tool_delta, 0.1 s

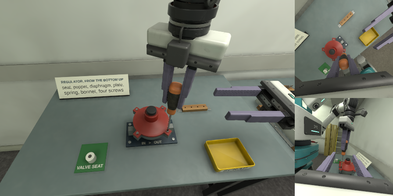R 201 249 224, -100 0 0, 0 0 100, 70. L 66 240 226, 1 100 0, 87 0 -49, 29. Base. Head 0 46. Camera 488, 0 72 70, 100 0 0

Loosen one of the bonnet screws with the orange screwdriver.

R500500500500500500500 L498500503501499442471 B500500500 E499500
